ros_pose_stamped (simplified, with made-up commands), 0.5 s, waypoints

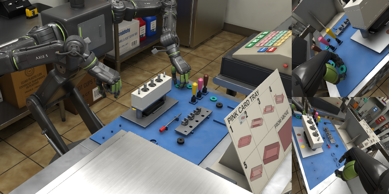R 429 -249 220, 0 0 -100, 82 57 0, 15, tips 15 26 124, 15 68 125, 6 44 74, -10 40 66, -22 39 60. L 413 247 24, 0 0 -100, -97 26 0, 25, tips 15 -25 124, 24 -66 125, 6 -65 125, -10 -40 64, -21 -39 57. Base. Camera 1179 -1021 908, -51 67 -55, 79 61 0
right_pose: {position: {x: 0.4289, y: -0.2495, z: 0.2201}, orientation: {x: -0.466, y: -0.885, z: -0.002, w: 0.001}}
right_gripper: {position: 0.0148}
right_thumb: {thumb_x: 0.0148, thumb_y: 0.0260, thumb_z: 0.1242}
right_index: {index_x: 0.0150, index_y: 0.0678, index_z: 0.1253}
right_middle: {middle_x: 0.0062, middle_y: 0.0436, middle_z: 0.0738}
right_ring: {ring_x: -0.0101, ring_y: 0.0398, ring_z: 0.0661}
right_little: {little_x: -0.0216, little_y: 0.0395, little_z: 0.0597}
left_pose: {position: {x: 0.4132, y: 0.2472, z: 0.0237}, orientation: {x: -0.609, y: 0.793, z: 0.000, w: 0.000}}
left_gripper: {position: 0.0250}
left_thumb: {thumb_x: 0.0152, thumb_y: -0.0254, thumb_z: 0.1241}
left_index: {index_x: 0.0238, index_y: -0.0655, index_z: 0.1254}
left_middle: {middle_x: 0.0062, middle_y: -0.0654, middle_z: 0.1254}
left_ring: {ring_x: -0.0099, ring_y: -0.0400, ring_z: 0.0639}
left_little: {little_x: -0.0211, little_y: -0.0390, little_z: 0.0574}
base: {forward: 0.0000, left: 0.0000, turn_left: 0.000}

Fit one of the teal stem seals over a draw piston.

right_pose: {position: {x: 0.4287, y: -0.2501, z: 0.2202}, orientation: {x: -0.466, y: -0.885, z: -0.002, w: 0.001}}
right_gripper: {position: 0.0152}
right_thumb: {thumb_x: 0.0149, thumb_y: 0.0258, thumb_z: 0.1242}
right_index: {index_x: 0.0146, index_y: 0.0681, index_z: 0.1251}
right_middle: {middle_x: 0.0065, middle_y: 0.0437, middle_z: 0.0736}
right_ring: {ring_x: -0.0102, ring_y: 0.0406, ring_z: 0.0654}
right_little: {little_x: -0.0210, little_y: 0.0395, little_z: 0.0590}
left_pose: {position: {x: 0.4137, y: 0.2430, z: 0.0678}, orientation: {x: -0.605, y: 0.796, z: 0.000, w: 0.001}}
left_gripper: {position: 0.0100}
left_thumb: {thumb_x: 0.0159, thumb_y: -0.0329, thumb_z: 0.1223}
left_index: {index_x: 0.0229, index_y: -0.0617, index_z: 0.1242}
left_middle: {middle_x: 0.0062, middle_y: -0.0615, middle_z: 0.1239}
left_ring: {ring_x: -0.0098, ring_y: -0.0400, ring_z: 0.0595}
left_little: {little_x: -0.0209, little_y: -0.0396, little_z: 0.0534}
base: {forward: 0.0004, left: -0.0005, turn_left: -0.001}
